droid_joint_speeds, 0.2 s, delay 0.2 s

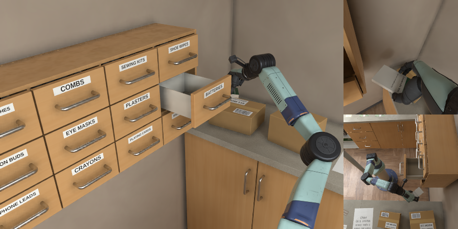R joints -54 -61 -71 48 -75 71 31, 42 -712 1207, 44 -15 -88, -4 -99 14, 57, tips 15 11 124, 23 84 125, 6 82 125, -10 42 56, -22 41 51. Camera 327 602 1785, -3 -89 -46, -100 5 -4

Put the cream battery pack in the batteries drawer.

[-0.45, 0.32, 0.01, -0.83, 0.10, 0.46, -0.71, 0.56, 0.000, 0.000, 0.000, 0.000, 0.000, 0.000, 0.000, 0.000, 0.000, 0.000, 0.000, 0.000, 0.000, 0.000, 0.000]
